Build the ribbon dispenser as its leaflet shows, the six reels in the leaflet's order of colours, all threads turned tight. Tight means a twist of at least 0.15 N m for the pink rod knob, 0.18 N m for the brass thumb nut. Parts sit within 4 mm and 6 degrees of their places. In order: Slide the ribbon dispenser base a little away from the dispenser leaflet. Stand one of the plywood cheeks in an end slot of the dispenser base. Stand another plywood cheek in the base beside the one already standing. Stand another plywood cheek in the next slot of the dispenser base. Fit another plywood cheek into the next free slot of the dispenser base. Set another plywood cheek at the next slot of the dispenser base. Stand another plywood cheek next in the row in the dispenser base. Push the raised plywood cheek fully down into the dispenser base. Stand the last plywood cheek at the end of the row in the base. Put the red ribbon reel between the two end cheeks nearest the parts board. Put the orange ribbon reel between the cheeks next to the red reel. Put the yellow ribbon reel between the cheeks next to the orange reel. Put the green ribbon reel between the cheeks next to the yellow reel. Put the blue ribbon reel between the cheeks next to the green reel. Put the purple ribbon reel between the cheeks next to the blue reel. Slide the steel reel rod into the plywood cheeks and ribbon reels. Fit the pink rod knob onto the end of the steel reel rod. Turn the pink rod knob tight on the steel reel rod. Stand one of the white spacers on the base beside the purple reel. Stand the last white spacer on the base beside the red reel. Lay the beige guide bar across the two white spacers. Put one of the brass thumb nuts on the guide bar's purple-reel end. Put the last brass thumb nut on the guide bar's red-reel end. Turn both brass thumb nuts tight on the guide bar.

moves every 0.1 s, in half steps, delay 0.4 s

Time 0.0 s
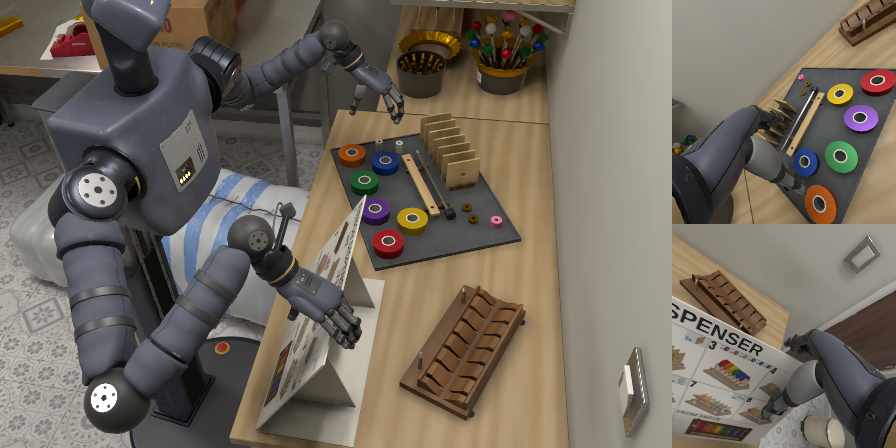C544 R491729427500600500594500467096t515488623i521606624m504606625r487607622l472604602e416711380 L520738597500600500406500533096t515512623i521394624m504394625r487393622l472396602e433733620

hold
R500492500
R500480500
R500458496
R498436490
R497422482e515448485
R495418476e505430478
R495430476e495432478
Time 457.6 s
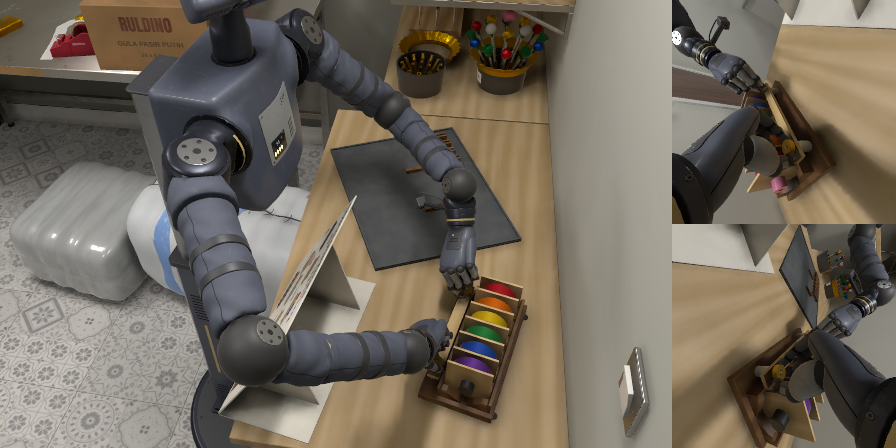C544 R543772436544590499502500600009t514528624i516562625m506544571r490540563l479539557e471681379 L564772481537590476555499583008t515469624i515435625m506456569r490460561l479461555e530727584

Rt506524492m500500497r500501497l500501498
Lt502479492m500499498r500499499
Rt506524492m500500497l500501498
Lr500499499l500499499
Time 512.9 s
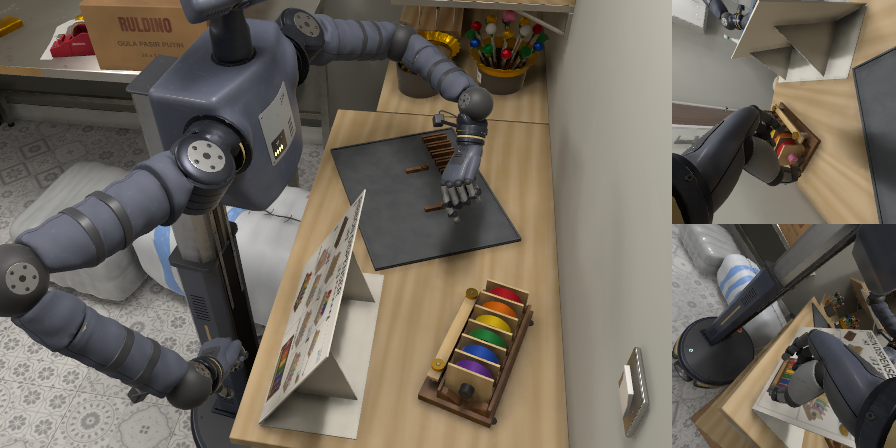C544 R445761422522597514492487599029t515516625i515577626m506544574r490540566l478539559e394654390 L566742512532590469570500572040t515491624i515416626m506456574r490460566l479461560e536697612

hold
hold
hold
hold
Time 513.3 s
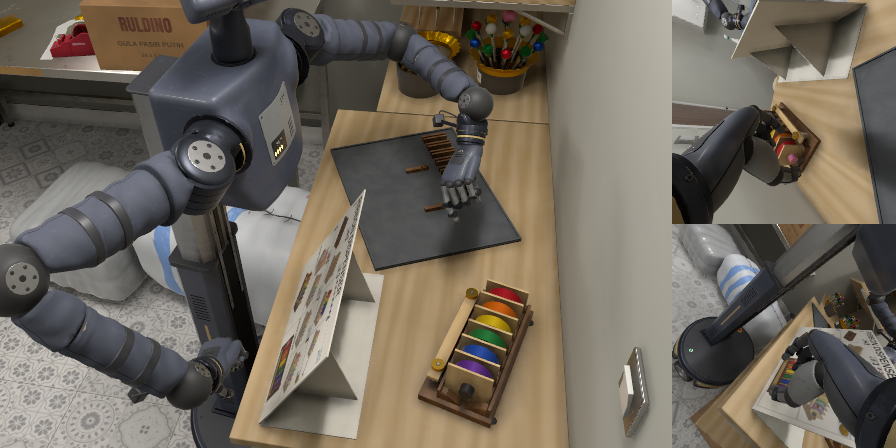C544 R445761422522597514492487599029t515517624i515577626m506544574r490540566l478539559e394654390 L566742512532590469570500572040t515491624i515416626m506456574r490460566l479461560e536697612

done
